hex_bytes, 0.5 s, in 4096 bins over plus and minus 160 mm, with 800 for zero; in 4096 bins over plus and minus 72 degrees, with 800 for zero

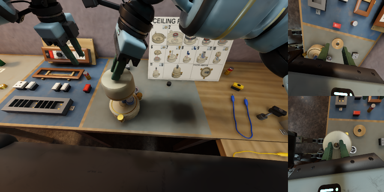R -85 196 219, -48 87 -12, -24 0 97, 23. L -256 221 334, -1 100 0, 4 0 100, 42. Base. Camera 1246, 0 82 57, 100 0 0

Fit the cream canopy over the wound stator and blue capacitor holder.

7AE8059238068077FEFEE8008008008008008009E9800800800
